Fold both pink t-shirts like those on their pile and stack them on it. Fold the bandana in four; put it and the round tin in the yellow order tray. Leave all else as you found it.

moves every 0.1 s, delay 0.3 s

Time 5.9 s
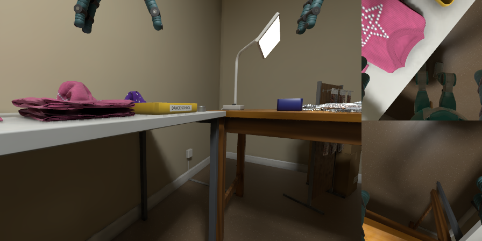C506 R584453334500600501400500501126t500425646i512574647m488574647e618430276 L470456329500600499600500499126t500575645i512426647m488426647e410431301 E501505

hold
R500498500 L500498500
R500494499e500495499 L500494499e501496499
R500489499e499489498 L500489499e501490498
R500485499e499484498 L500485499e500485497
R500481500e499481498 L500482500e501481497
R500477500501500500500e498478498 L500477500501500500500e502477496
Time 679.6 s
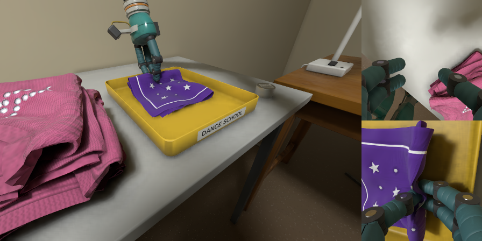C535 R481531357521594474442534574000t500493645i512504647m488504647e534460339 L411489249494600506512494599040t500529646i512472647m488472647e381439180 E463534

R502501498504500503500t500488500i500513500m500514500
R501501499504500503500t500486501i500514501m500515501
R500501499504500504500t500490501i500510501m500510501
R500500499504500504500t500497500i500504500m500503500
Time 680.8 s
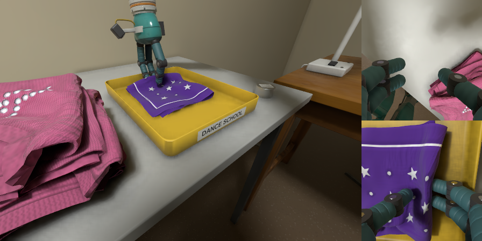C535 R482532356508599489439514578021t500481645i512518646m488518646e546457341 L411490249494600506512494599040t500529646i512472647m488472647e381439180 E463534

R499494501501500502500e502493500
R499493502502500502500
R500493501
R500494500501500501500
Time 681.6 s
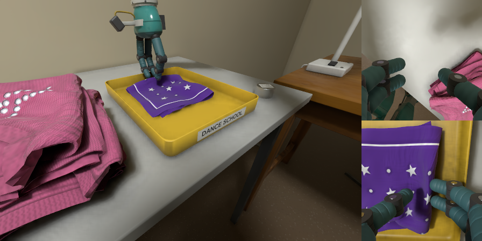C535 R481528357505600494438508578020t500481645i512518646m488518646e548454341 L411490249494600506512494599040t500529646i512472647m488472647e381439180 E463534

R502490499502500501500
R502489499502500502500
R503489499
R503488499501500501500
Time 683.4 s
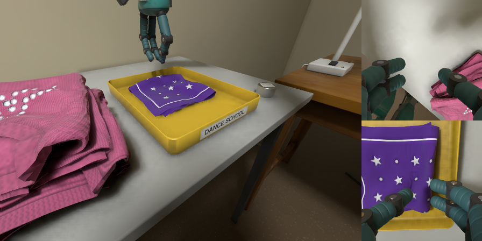C535 R485517358500600500438500578020t500481645i512518646m488518646e556448340 L411490249494600506512494599040t500529646i512472647m488472647e381439180 E463534

R511500508 B500512501
R511500508500501500500 B500514501
R511500508 B500515501
R513500509 B500515501
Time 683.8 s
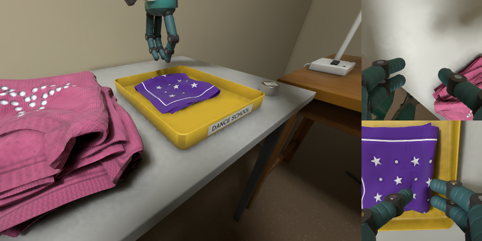C535 R488517360500600500438500578020t500481645i512518646m488518646e559448340 L412490249494600506512494599040t500529646i512472647m488472647e381439180 E463534

R513500510 B500515501
R514500510e509496498 B500516501
R514500510 B500516501
R513499509 B500517500
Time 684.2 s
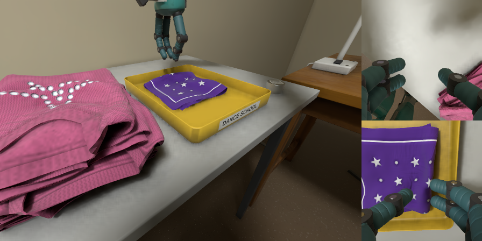C535 R494517364500600500439500579020t500481645i512518646m488518646e563448340 L411490249495600506512494599040t500529646i512472647m488472647e381439180 E463534

R514500510 B500517501
R514500510 B500516501
R514500510 B500516501
R514500510 B501516501
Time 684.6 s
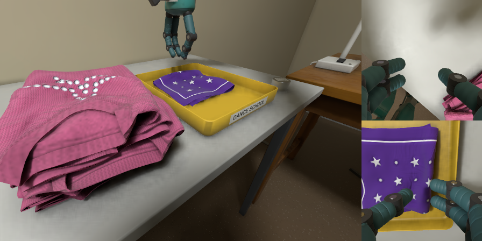C535 R499517369500600500439500579020t500481645i512518646m488518646e567447339 L411489249494600506512494599040t500529646i512472647m488472647e381439180 E463534

R512500509 B501515501
R511501509 B500514501
R512501509 B500513500
R511499507 B500512500
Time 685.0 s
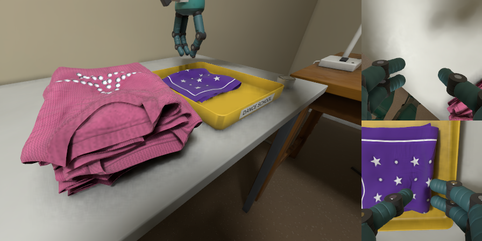C535 R506517373500600500439500579020t500481645i512518646m488518646e570447338 L411489249494600507512494599040t500529646i512472647m488472647e380439180 E463534

R510500507 B500512501
R508501506 B500511501
R507500505 B500509501
R507500505 B500507500
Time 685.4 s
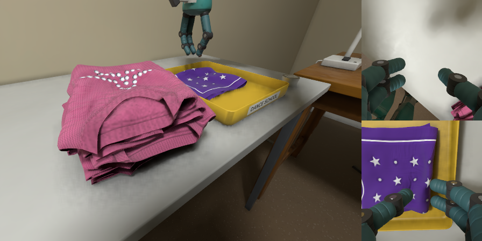C535 R510517377500600500439500579020t500481645i512518646m488518646e572447338 L411489249494600507512494599040t500529646i512472647m488472647e380439180 E463534

R506500504 B500506500
R504500503 B500504500
B500503500
R501500501
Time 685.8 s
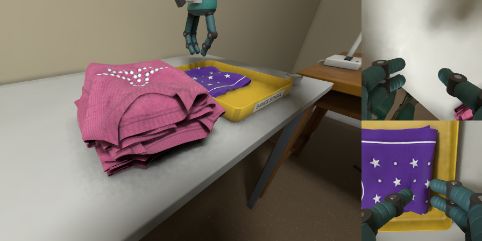C535 R514517379500600500439501579020t500481645i512518646m488518646e574448337 L411489249495600506512494599040t500529646i512472647m488472647e381439180 E463534

hold
hold
hold
hold
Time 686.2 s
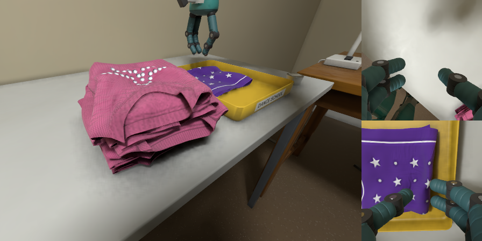C535 R515517380500600500439500579020t500481645i512518646m488518646e574448337 L411489249495600506512494599040t500529646i512472647m488472647e381439180 E463534

R503499499500498500500t500493500i500507500m500506500
R507499498500497500500t500485500i500515500m500515500
R510499498500496500500t500478500i500523500m500522500
R511498498500495500500t500480500i500520500m500520500
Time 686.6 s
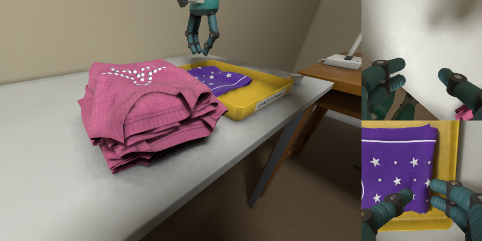C535 R515517380500600500438500579021t500481645i512518646m488518646e574448337 L411489249494600506512494599040t500529646i512472647m488472647e381439180 E463534

R514497497500493500500
R516497497500492500500t500494500m500507500
R518497496500491500500
R520497496500490500500
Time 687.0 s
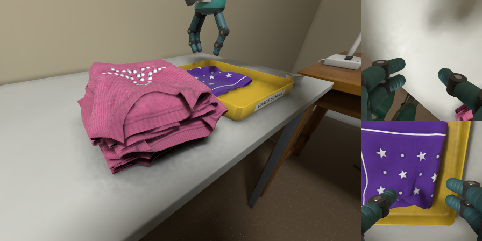C535 R519516379500600500433500574064t500458645i512540647m488540647e578447336 L411489249494600506512494599040t500529646i512472647m488472647e380439180 E463534

R522497495500489501500i500501500
R523497495500489501500
R524498496500488500500
R524498496499487500500
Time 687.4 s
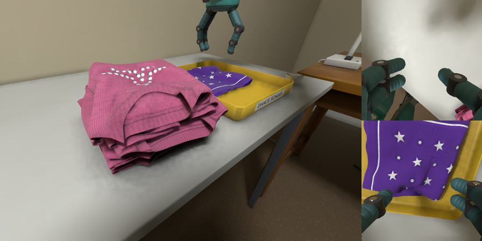C535 R528515377500600500423500564071t500455645i512543646m488544647e585445333 L411489249495600506512494599040t500529646i512472647m488472647e381439180 E463534

R523498496499487500500
R523499496500487500500
R523500497500488500500
R523500497500488500500
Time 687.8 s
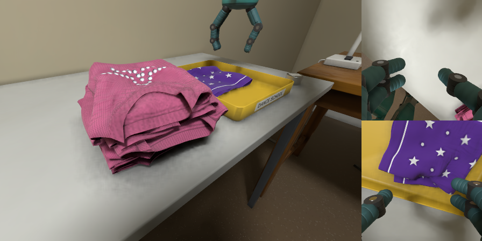C535 R538514375500600500412500548072t500455645i512544646m488544647e593443328 L411489249495600506512494599040t500529646i512472647m488472647e380439180 E463534

R522500497500487500500
R522500497500487500500
R521500498500488500500
R521500498500488500500
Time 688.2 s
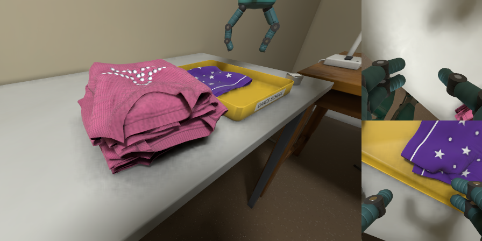C535 R548514374500600500405500530072t500455645i512544646m488544647e599441323 L411489249495600506512494599040t500529646i512472647m488472647e380439180 E463534

R521501498500487500500
R521501498500487500500
R521501498500488500500
R521501498500488500500
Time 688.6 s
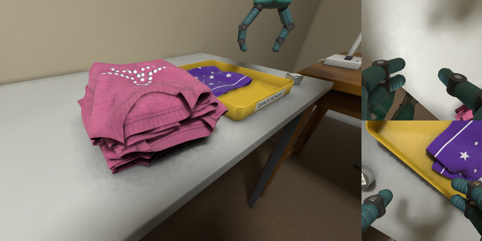C535 R558513373500600500401500512072t500455645i512544646m488544647e604438318 L411489249495600506512494599040t500529646i512472647m488472647e380439180 E463534

R521501498500487500500
R520500498500487500500
R519501498500487500500
R519501498500488500500
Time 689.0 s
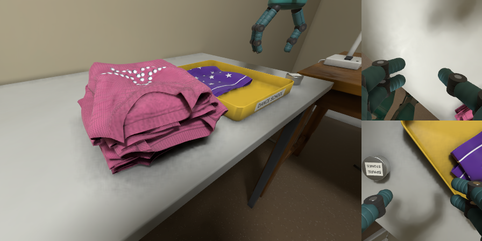C535 R567514372500600500400500492072t500455645i512544646m488544647e608436314 L411489249494600506512494599040t500529646i512472647m488472647e381439180 E463534

R519502497500488500500
R519502497500488500500
R516505497500489500500
R514508497500490500500
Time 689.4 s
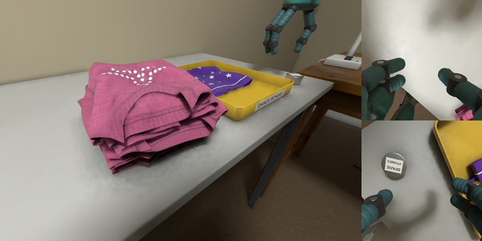C535 R575514371500600500404500473072t500455645i512544646m488544647e610434310 L411489249494600506512494599040t500529646i512472647m488472647e381439180 E463534

R512511497500491500500
R511512497500492500500
R510512497500493500500
R508510498500494500500
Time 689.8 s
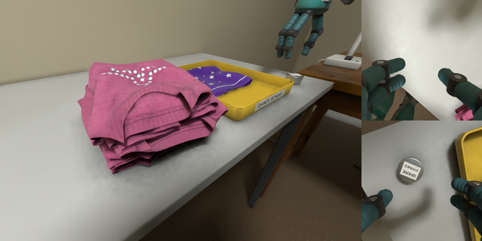C535 R582517370500600500409500458072t500455645i512544646m488544647e612433307 L411489249494600506512494599040t500529646i512472647m488472647e381439180 E463534

R506508498500495500500
R505506498500496500500
R503503499
hold
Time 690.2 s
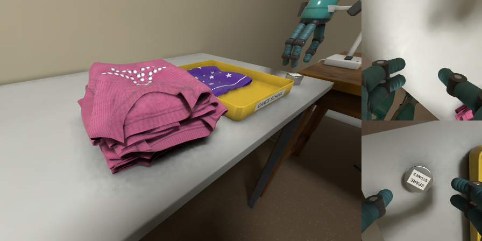C535 R586522369500600500414500448072t500455645i512544646m488544647e613433307 L411489249494600506512494599040t500529646i512472647m488472647e380439180 E463534

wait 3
R500504500
R500509500
R500513500
R500515500
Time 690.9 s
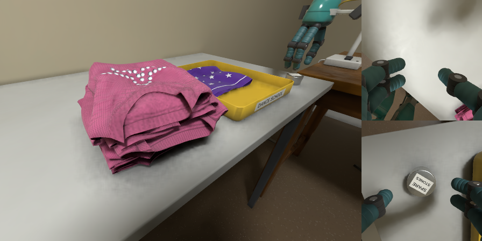C535 R587523369500600500416500446072t500455645i512544646m488544647e613433306 L411489249494600506512494599040t500529646i512472647m488472647e380439180 E463534

R500516500
R500516499
R500513499
R500510500
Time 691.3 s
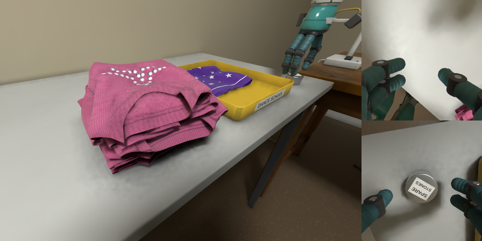C535 R587528369500600500416500446072t500455645i512544646m488544647e612434308 L411489249494600506512494599040t500529646i512472647m488472647e380439180 E463534

R500505500
hold
hold
R500500500t500504500i500496500m500496500
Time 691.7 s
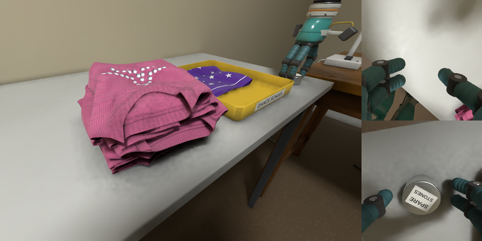C535 R587534369500600500416500446072t500455645i512544646m488544647e611436310 L411489249494600506512494599040t500529646i512472647m488472647e380439180 E463534

Rt500505500i500495500m500495500
Rt500505500i500495500m500495500
Rt500505500i500495500m500495500
Rt500505500i500495500m500495500
Rt500505500i500495500m500495500
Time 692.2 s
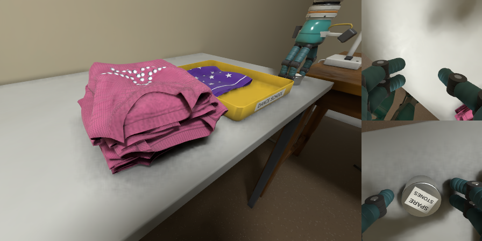C535 R587534369500600500416500446067t500458645i512541646m488541647e611436310 L411489249494600506512494599040t500529646i512472647m488472647e380439180 E463534

Rt500505500i500495500m500495500
Rt500505500i500495500m500495500
Rt500505500i500495500m500495500
Rt500505500i500495500m500495500
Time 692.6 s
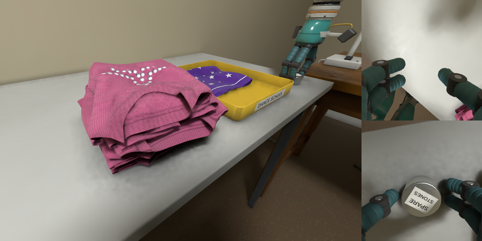C535 R587534369500600500416500446055t500463645i512536647m488536647e611436310 L411489249494600506512494599040t500529646i512472647m488472647e380439180 E463534

Rt500505500i500495500m500495500
Rt500505500i500495500m500494500
Rt500501500i500495500m500498500
Rt500501500i500499500
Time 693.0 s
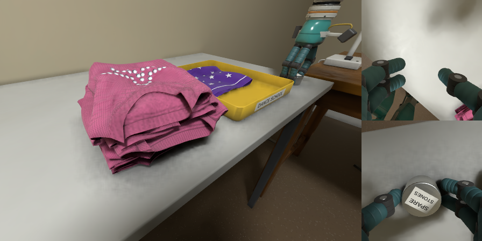C535 R587534369500600500416500446044t500469646i512530647m488530647e611436310 L411489249494600506512494599040t500529646i512472647m488472647e380439180 E463534

Rt500507498i500496499m500495498
Rt500512497i500493498m500491498
Rt500515495i500491497m500489497
Rt500514496
Ri500490497m500489497
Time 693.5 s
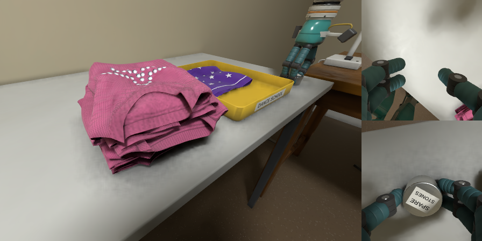C535 R587534368500600500416500446040t500471646i512527647m488528647e611436310 L411489249494600506512494599040t500529646i512472647m488472647e381439180 E463534

hold
Ri500490498
hold
hold
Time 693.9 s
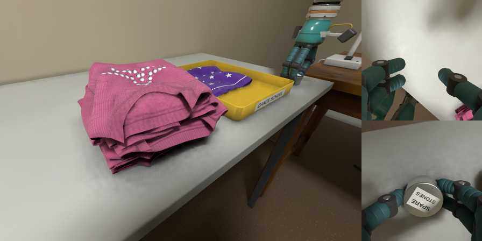C535 R587534369500600500416500446037t500473645i512526646m488528646e611436310 L411489249494600506512494599040t500529646i512472647m488472647e380439180 E463534

R500496500
R500491500
R500487500
R499486500
R499485499e504498494
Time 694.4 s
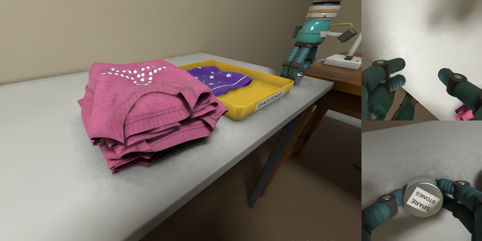C535 R587534368500600500416500446037t500473645i512526646m488528646e611436310 L411489249494600506512494599040t500529646i512472647m488472647e380439180 E463534

R498483499e505499493
R494483497
R488483493
R482484489
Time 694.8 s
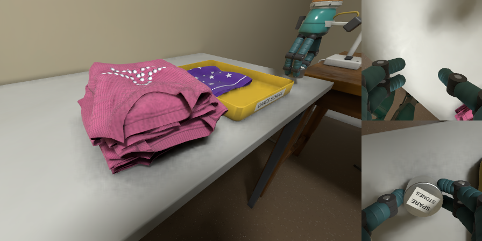C535 R587528368500600500416500446037t500473645i512526646m488527646e612434308 L411489249494600506512494599040t500529646i512472647m488472647e381439180 E463534

R477487487
R476492487
R477496487
R478499486499499500500
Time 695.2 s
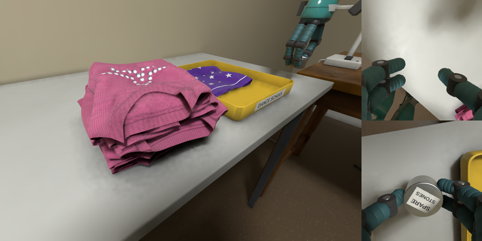C535 R582521365500600500416500446037t500473645i512526646m488527646e614433305 L411489249494600506512494599040t500529646i512472647m488472647e380439180 E463534

R477500485499498500500
R477500485
R477500486500499500500
R476500486500498501500
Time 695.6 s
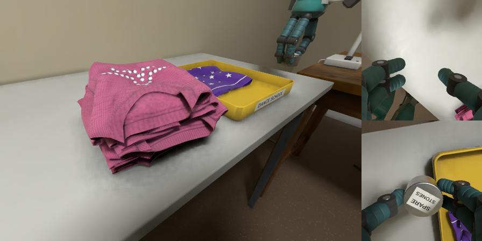C535 R572518359500600500416500446037t500473645i512526646m488527646e614432305 L411489249494600506512494599040t500529646i512472647m488472647e380439180 E463534

R476500485
R478499485500499500500
R479500486500498500500
R478502486
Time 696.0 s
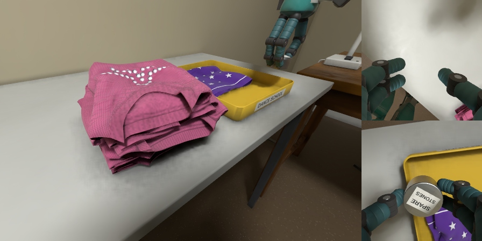C535 R562519353500600500417500444037t500473645i512526646m488527646e613433306 L411489249494600506512494599040t500529646i512472647m488472647e380439180 E463534

R478505485
R480511486499500500500
R483515488
R488517492
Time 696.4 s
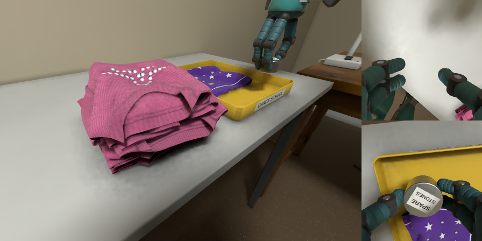C535 R552519347500600500419500442037t500473645i512526646m488527646e611434309 L411489249494600506512494599040t500529646i512472647m488472647e380439180 E463534

R494516496
R498515498
R499514499
R500512500
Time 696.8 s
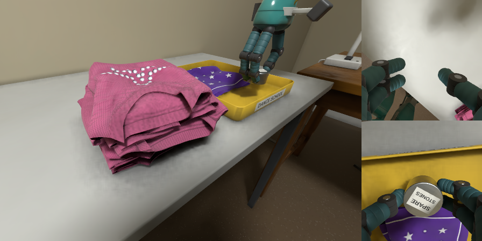C535 R545525341500600500419500442037t500473645i512526646m488527646e607437314 L411489249494600506512494599040t500529646i512472647m488472647e381439180 E463534

R500509500
R500505500
hold
hold
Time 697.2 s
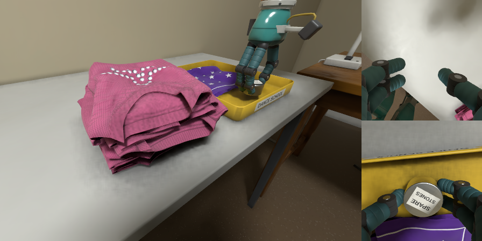C535 R544531341500600499419499442037t500473645i512526646m488527646e606439317 L411489249494600506512494599040t500529646i512472647m488472647e380439180 E463534

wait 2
R500501500
R500502500
R500503500
R500502500
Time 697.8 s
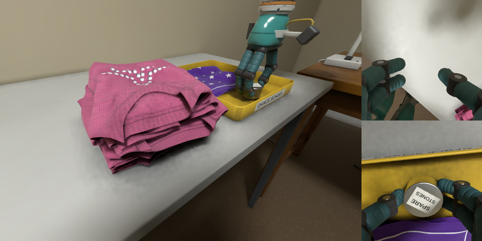C535 R544532341500600500419500442037t500473645i512526646m488527646e606439317 L411489249494600506512494599040t500529646i512472647m488472647e380439180 E463534

R500502500
R500502500
R500502500
R500502500
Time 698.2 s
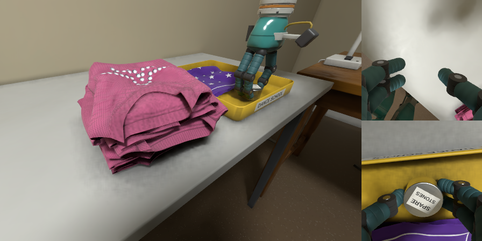C535 R544533341500600500419499442037t500473645i512526646m488527646e605439318 L411489249494600506512494599040t500529646i512472647m488472647e380439180 E463534

R500500500
hold
hold
hold
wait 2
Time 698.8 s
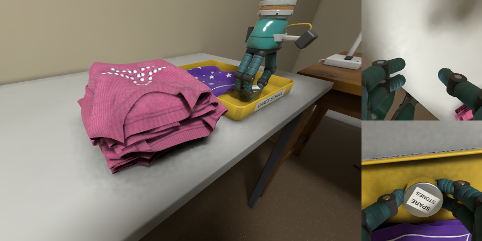C535 R544534341500600500419499442038t500472645i512527646m488528646e605440318 L411489249494600506512494599040t500529646i512472647m488472647e380439180 E463534

Rt500511497i500492498m500491498
Rt500504499i500497499m500497499
Rt500499500i500501500m500501500
Rt500498500i500502500m500502500
Rt500497500i500503500m500503500
Rt500496500i500504500m500504500
Rt500489500i500511500m500511500
Rt500488500i500512500m500511500
Ri500510500
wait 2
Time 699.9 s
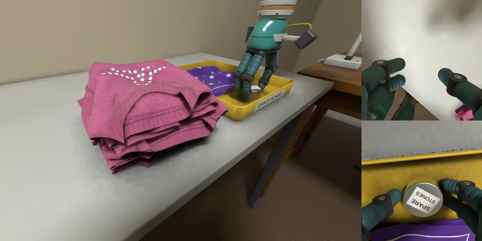C535 R544534341500600500419500442054t500464645i512534647m488536647e605440318 L411489249494600506512494599040t500529646i512472647m488472647e380439180 E463534

hold
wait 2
R500495500t500493500i500507500m500507500
R500490500t500484500i500516500m500516500
R500485500t500485500i500515500m500515500
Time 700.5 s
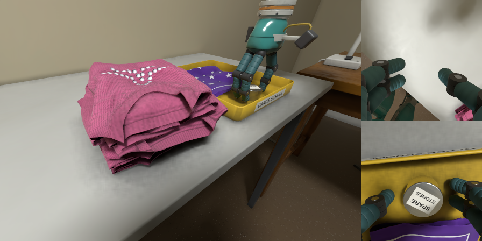C535 R544534341500600500419500442067t500457645i512542646m488541646e605440318 L411489249494600506512494599040t500529646i512472647m488472647e380439180 E463534

R500481500
R500476500
R500472500501501500500
R500470498502504501500m500501500
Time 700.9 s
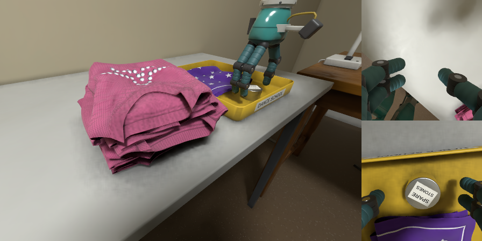C535 R544529341500600500419500442095t500443645i512556647m488555647e606438316 L411489249494600506512494599040t500529646i512472647m488472647e380439180 E463534

R500470496502506502500
R501470495502507502500
R501470494503507502500
R500473494503508502500
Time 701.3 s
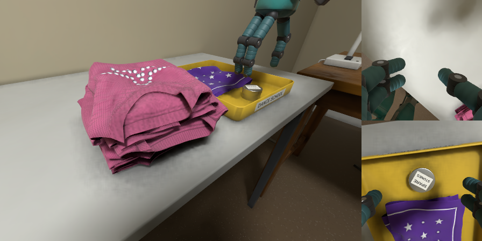C535 R544516340499600502416500445099t500441645i512557647m488557647e609435312 L411489249494600506512494599040t500529646i512472647m488472647e381439180 E463534

R500475493502509502500
R500477494502509503500
R501479494502509503500
R501480493502509503500e508499487
